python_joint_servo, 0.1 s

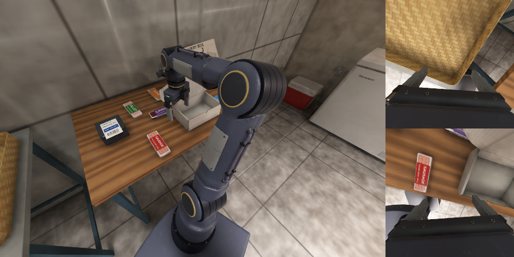R joints 24 -2 -2 92 -18 81 -25, 329 -441 170, 0 0 -100, 0 -100 0, 110. L joints -7 47 -9 41 -14 92 0, 620 251 131, 0 0 -100, 0 -100 0, 110. Torso joints 369. Base. Head -57 48. Camera 15 -66 581, 36 -57 -74, -84 -54 0
right.servo_j([0.422, -0.042, -0.034, 1.609, -0.317, 1.422, -0.435])
right.gripper.move(0.110)
left.servo_j([-0.118, 0.825, -0.151, 0.723, -0.240, 1.602, 0.008])
left.gripper.move(0.110)
torso.move(0.369)
base.move(0.000, 0.000, 0.000)
head.move(-0.999, 0.833)

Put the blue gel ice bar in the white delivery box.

right.servo_j([0.423, -0.040, -0.035, 1.607, -0.316, 1.421, -0.436])
left.servo_j([-0.119, 0.828, -0.151, 0.720, -0.240, 1.604, 0.009])
base.move(0.006, -0.012, -0.024)
